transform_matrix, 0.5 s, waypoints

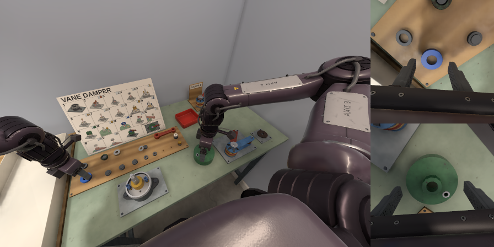R 372 -258 65, -1 0 -100, -72 69 1, 110. L 503 271 44, 0 0 -100, -70 -72 0, 57. Base. Camera 128 -35 571, 62 -30 -73, -44 -90 0
right matrix: -0.695 -0.719 -0.007 0.372 -0.719 0.695 0.005 -0.258 0.002 0.008 -1.000 0.065; gripper: 0.110
left matrix: 0.716 -0.698 -0.002 0.503 -0.698 -0.716 -0.004 0.271 0.002 0.004 -1.000 0.044; gripper: 0.057
base: 0.000 0.000 0.000

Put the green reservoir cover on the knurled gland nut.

right matrix: -0.695 -0.719 0.000 0.372 -0.719 0.695 0.001 -0.258 -0.001 0.001 -1.000 0.033
left matrix: 0.716 -0.698 -0.002 0.503 -0.698 -0.716 -0.005 0.271 0.002 0.005 -1.000 0.044
